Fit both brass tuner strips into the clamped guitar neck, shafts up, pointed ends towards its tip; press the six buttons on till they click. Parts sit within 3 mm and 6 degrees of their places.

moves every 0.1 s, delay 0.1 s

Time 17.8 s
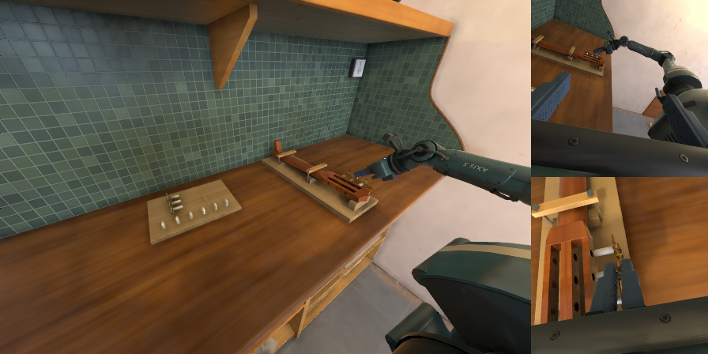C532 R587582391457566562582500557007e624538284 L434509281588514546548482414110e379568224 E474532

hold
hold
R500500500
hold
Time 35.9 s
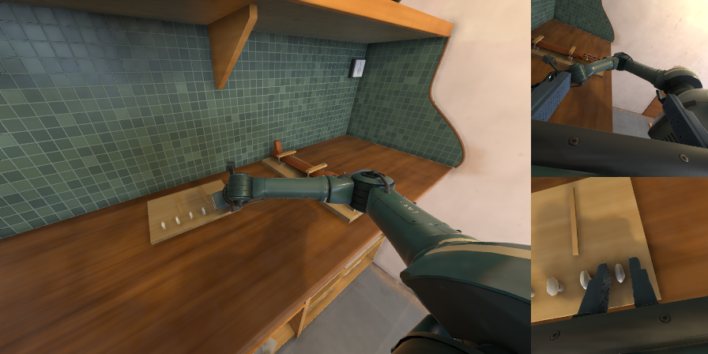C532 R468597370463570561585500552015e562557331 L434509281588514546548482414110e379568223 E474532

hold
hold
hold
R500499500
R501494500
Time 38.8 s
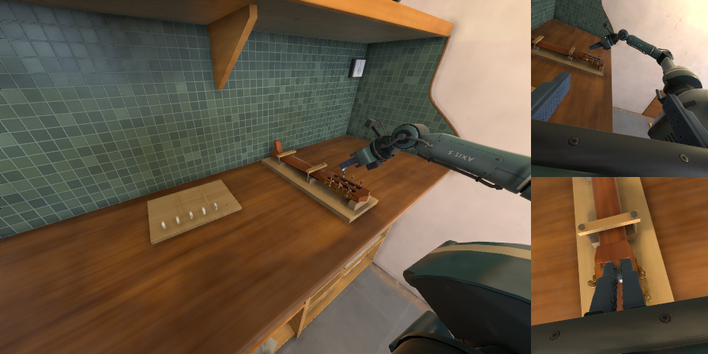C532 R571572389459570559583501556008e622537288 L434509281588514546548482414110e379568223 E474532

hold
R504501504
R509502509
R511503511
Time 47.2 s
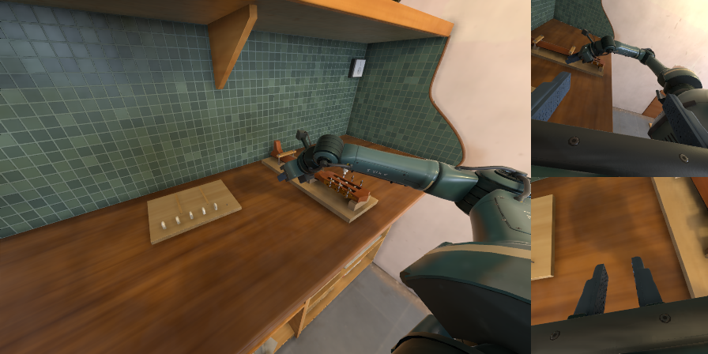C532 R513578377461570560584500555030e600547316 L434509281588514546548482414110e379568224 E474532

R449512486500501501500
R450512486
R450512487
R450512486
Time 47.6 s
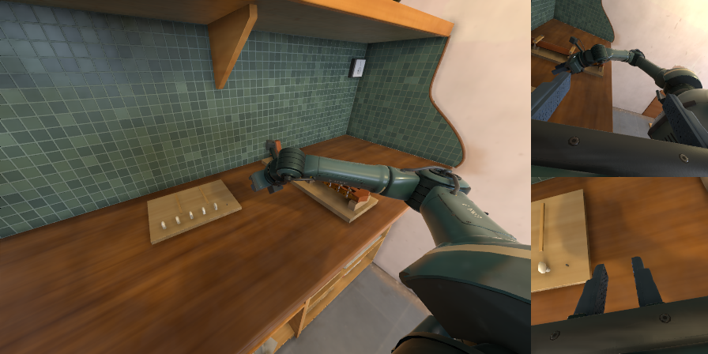C532 R490583371461570560584500554030e582554326 L434509281588514546548482414110e378568224 E474532

R450511486500501500500e451508515
R452510487
R455509488
R465507490
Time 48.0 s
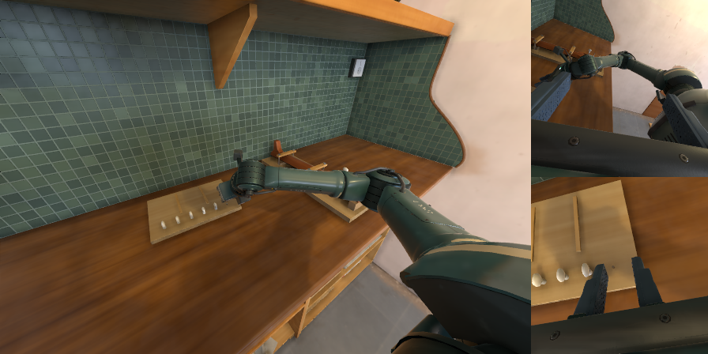C532 R469588365462570560585500553030e562557331 L434508281588514546548482414110e379568224 E474532

R477504493
R488502497
R496501499
hold
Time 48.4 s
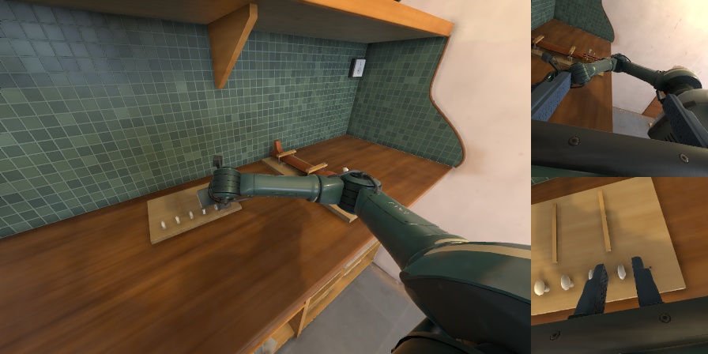C532 R460590363462570560585500553030e555559331 L434508281588514546548482414110e379568224 E474532

hold
R500503501
R499507502
R498512503
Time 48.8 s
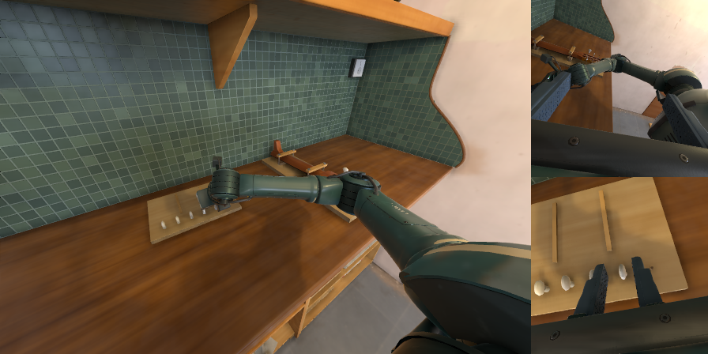C532 R460591363462570560585500553030e555559331 L434508281588514546548482414110e378568224 E474532

R498515504501501500500
R499514504
R499509502
R499504501
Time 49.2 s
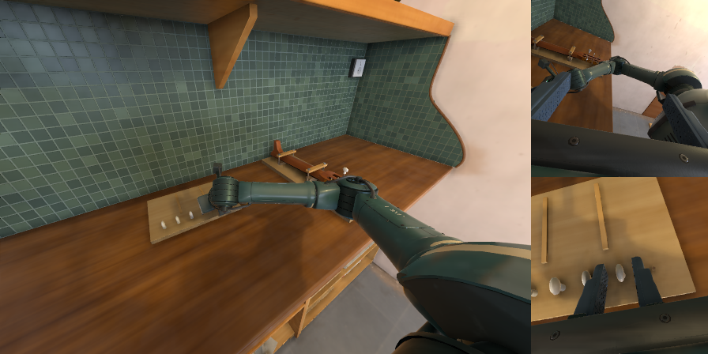C532 R459597364462570561585500552030e554562331 L434508281588514546548482414110e379568224 E474532

hold
R500500500
hold
R500500500500500500470
hold
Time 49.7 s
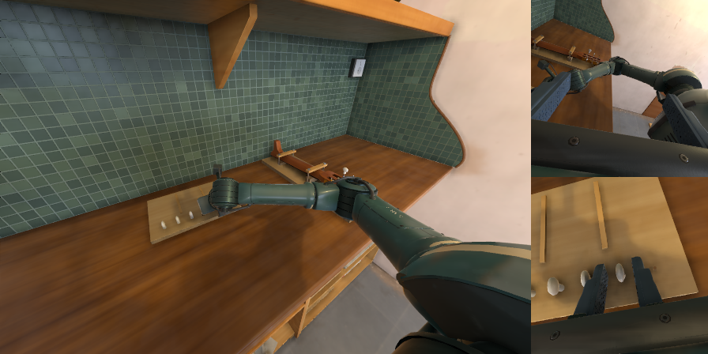C532 R459597365462570561585500552027e554562331 L434508281588514546548482414110e378568224 E474532

hold
hold
hold
hold
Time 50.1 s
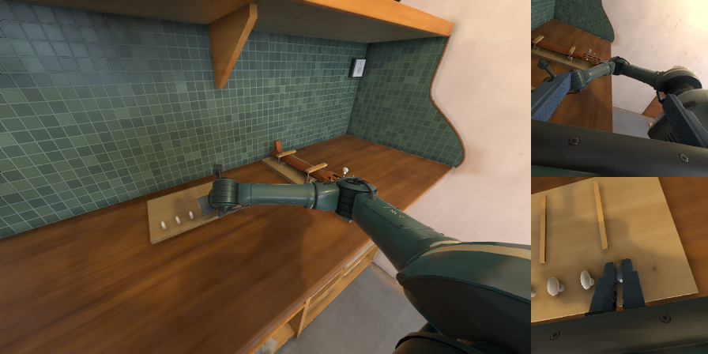C532 R459597365462570561585500552008e554562331 L434508281588514546548482414110e379568224 E474532

R500499500
R501494500
R504487501
R519485503
R535485505
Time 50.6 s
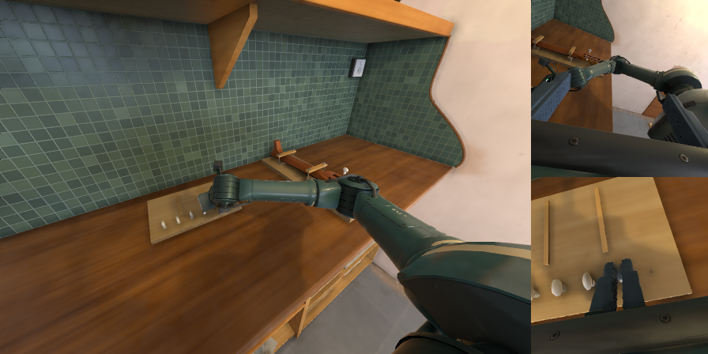C532 R463593365463570561585500552008e558560331 L434508281588514546548482414110e379568224 E474532

R547486507e545486496
R552486508499500500500
R553487508
R553488508500499499500
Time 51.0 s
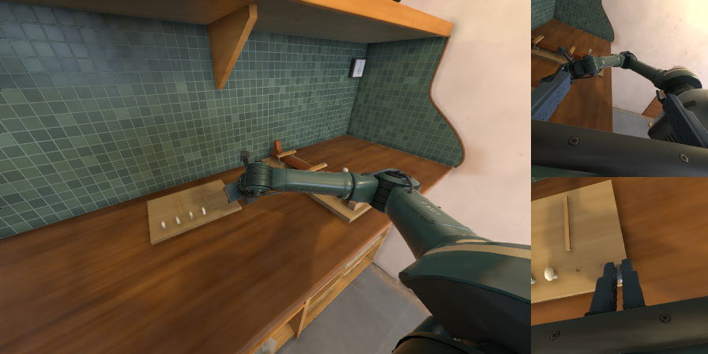C532 R484586368462570561585500553008e579555327 L434509281588514546548482414110e379568223 E474532

R553489508
R553489508500499500500
R554488509
R553488508
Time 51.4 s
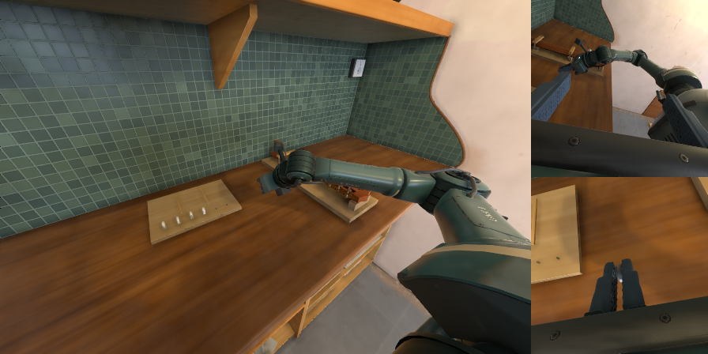C532 R507581372461570560584500554008e600549316 L434509281588514546548482414110e379568223 E474532

R553488508500499500500
R553488508
R554489508500499500500
R554489508
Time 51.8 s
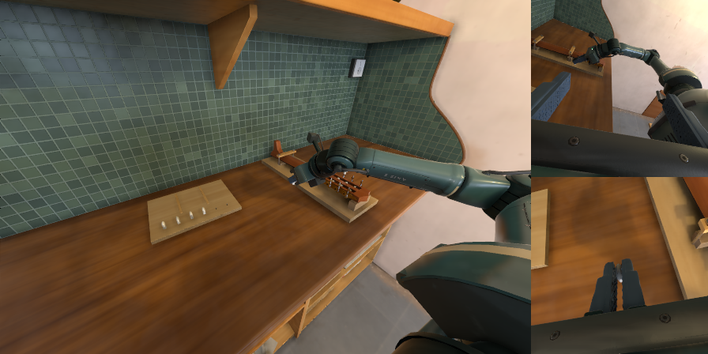C532 R531576375461569560584500555008e615542301 L434509281588514546548482414110e379568223 E474532

R554489508500499500500
R554490508
R554492508500499500500
R554495507e511493475
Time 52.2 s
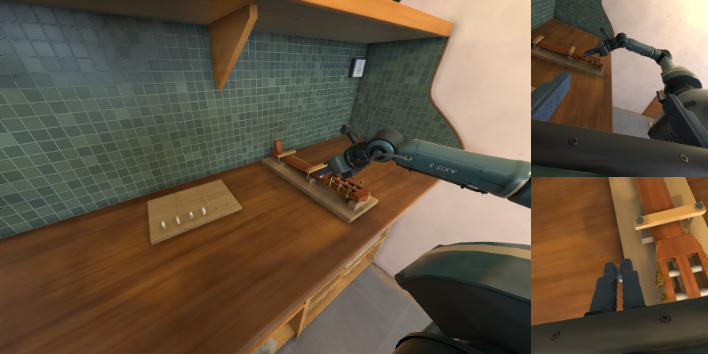C532 R554571378460569560583500556008e623536287 L434509281588514546548482414110e379568224 E474532

R551498507
R545499507
R532501504499499499500
R520502503
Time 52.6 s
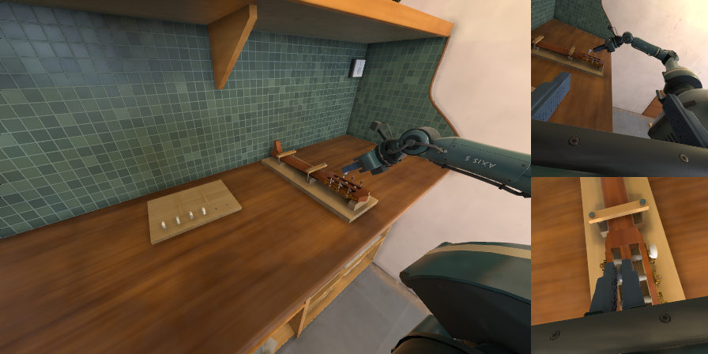C532 R573571381459569559583500556008e625534280 L434509281588514546548482414110e379568223 E474532

R509501502500500500500
hold
hold
hold
hold
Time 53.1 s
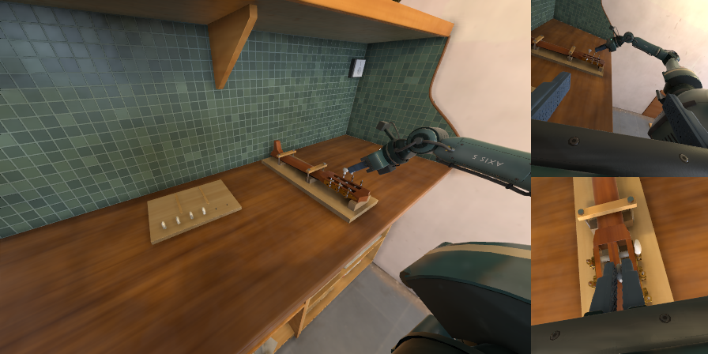C532 R576571381459569559583500556008e625534280 L434509281588514546548482414110e379568223 E474532

R505502504
R510503509
R512504511
R511505510500499500500
